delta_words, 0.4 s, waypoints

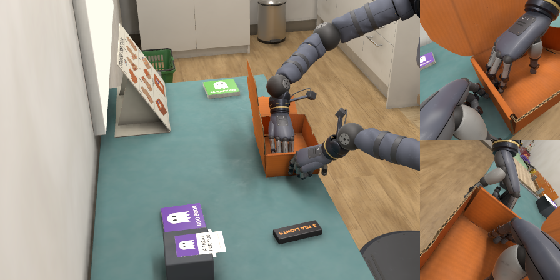R 198 934 1499, 0 100 -6, 2 -6 -100, 83, tips 14 -7 124, 21 94 128, 4 88 126, -12 96 122, -28 101 104. L 249 929 1409, 4 92 40, 99 0 -10, 56, tips 15 2 125, 14 -95 126, 6 -44 74, -10 -40 66, -21 -39 59. Base. Camera 952, -2 50 87, 100 4 0

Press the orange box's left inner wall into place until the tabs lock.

R right 4 down 3 away 4 tipnear 3 ccw 1 tipright 1 open 6t502501500i500506499m500513499r500505499l500500500 L right 3 up 1 near 6 tipaway 1 cw 3 open 1t500500500i517498501m500500500r500500500l500500500 B500500500
